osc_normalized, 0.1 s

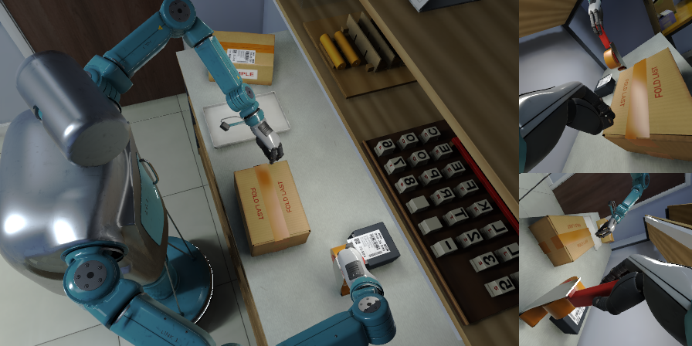R 605 -280 288, 43 17 -89, -12 98 13, 16, tips 16 29 125, 20 60 126, 4 61 125. L 503 129 164, 13 -19 -97, -59 77 -23, 0, tips 14 -45 123, 22 -53 126, 4 -50 126. Base. Camera 292 -455 1161, 14 47 -87, 98 -22 4

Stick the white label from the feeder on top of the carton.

[-0.001, 0.005, -0.002, 0.000, 0.000, 0.000, 0.97, -0.003, -0.011, 0.002, -0.001, 0.006, 0.003, 0.000, 0.000, 0.000, 0.000, 0.000, 0.000, 0.000, 0.000, 0.000, 1.00, 0.000, 0.000, 0.000, 0.000, 0.000, 0.000, 0.000, 0.000, 0.000, 0.000, 0.000, 0.000]
